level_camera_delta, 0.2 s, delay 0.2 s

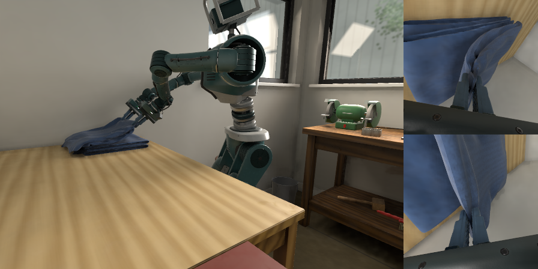R -455 175 1360, -66 70 -27, -57 -71 -41, 7. L -343 177 1195, -76 64 -7, -57 -71 -41, 8. Base. Camera 1101, 0 19 98, 100 -1 0

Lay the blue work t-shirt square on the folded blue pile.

R512513509501500499501 L514513509501500499499 B500500500
